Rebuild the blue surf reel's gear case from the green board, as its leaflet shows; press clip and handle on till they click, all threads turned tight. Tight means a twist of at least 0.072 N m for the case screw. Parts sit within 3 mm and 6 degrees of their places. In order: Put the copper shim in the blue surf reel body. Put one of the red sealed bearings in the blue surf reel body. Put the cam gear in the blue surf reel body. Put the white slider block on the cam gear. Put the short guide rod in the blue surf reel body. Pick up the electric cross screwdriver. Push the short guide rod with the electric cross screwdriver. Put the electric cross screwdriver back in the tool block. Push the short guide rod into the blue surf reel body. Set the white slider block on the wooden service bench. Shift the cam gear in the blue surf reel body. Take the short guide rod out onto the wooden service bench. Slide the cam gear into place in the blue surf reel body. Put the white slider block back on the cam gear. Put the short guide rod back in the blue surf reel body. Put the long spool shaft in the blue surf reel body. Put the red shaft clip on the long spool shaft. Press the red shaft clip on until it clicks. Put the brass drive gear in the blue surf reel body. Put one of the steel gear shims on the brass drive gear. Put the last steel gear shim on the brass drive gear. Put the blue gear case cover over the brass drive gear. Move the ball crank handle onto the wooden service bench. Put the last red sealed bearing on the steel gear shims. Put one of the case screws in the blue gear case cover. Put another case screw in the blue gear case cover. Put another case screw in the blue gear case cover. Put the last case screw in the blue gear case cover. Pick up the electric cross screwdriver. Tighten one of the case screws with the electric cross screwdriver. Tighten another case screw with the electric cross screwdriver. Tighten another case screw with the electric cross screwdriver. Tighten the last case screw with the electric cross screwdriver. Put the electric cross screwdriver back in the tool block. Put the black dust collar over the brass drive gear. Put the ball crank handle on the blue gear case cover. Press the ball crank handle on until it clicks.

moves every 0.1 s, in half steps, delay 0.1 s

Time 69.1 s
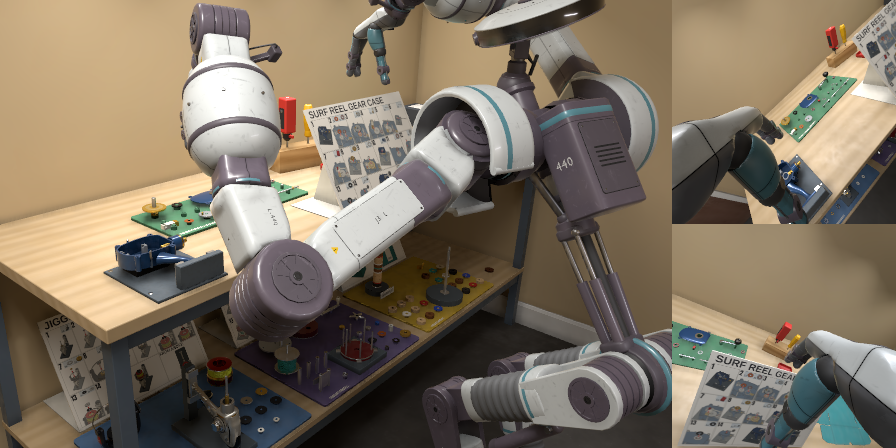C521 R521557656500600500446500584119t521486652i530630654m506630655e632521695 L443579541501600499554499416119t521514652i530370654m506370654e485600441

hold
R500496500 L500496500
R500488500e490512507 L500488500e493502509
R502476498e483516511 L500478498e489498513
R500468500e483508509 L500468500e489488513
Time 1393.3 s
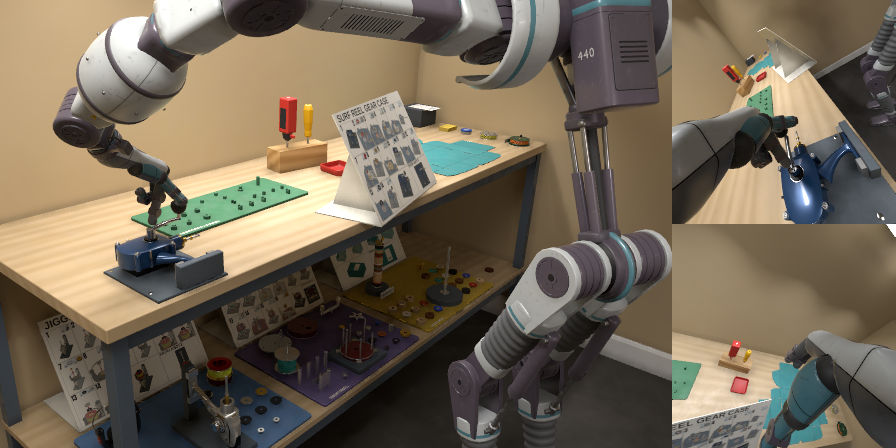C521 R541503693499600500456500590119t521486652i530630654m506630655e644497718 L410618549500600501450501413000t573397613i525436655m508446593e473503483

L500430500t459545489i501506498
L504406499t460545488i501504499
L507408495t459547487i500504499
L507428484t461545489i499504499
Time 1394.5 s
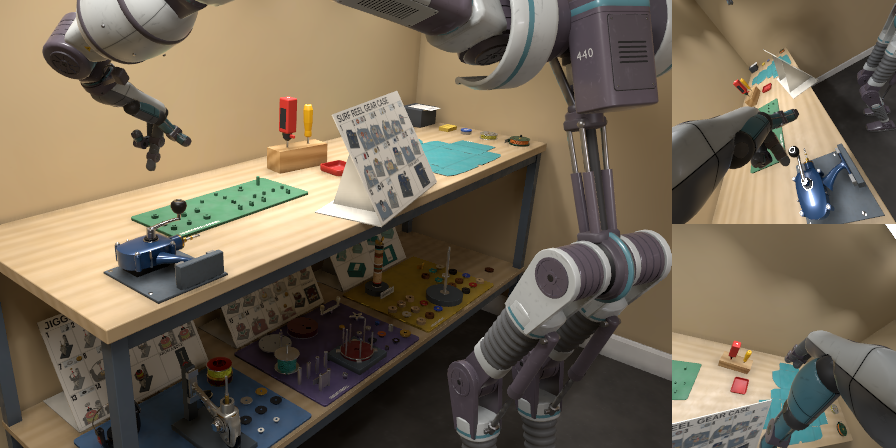C521 R540503693500600500456500590119t521486652i530630654m506630655e644497718 L412587543500600500450500413000t581393604i524432656m508446593e485490474

Lt456553495
L502500498t458551500i496499500m500500501
Lt457553517i495483502m499498514
Lt455566535i494463501m498485539
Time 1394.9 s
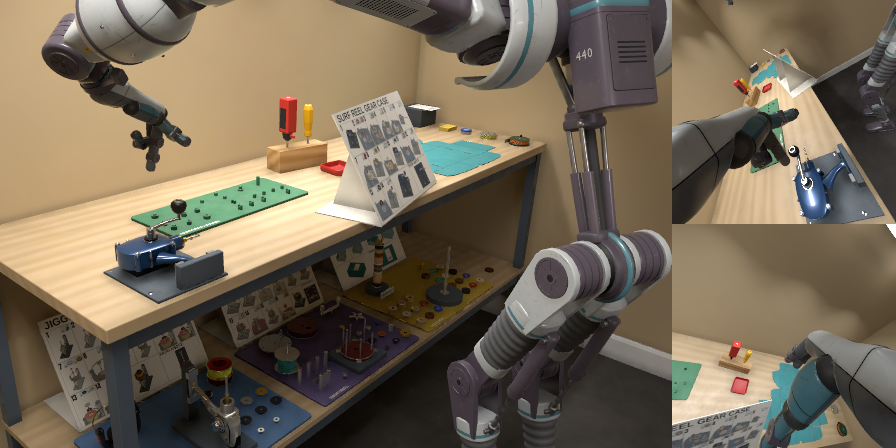C521 R540503693500600500456500590119t521486652i530630654m506630655e644497718 L412587543500600500450500413000t581393604i524430656m508446593e484490474

Lt452584544i498453498m498451556
Lt451613544i499460496m498435547
Lt446624548i501472494m499446522
Lt446628547i500485496
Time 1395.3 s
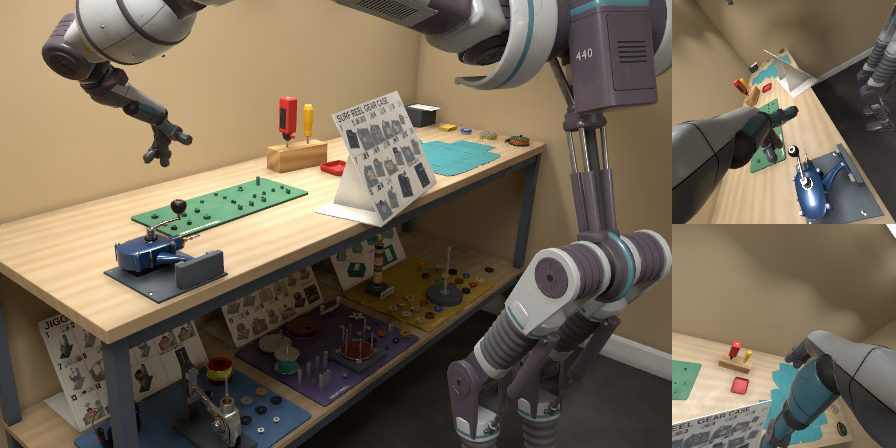C521 R540503693500600500456500590119t521486652i530630654m506630655e644497718 L412587543500600500450500413000t583391600i521383656m506406651e485490474

Lt450625546i500491497m501483499
Lt447623545m501489500
Lt447628543i500497499
Lt446627544
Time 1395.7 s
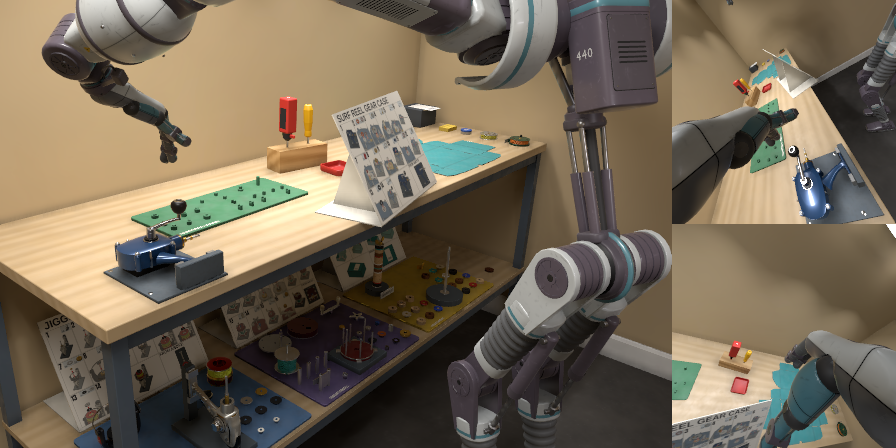C521 R540503693500600500456500590119t521486652i530630654m506630655e644497718 L412587543500600500450500413001t581392604i522369652m505372655e485490474

Lt446627544i500499500
Lt445631542i501500500
Lt451627544i501499500
Lt449625544
Lt447626544i501497499
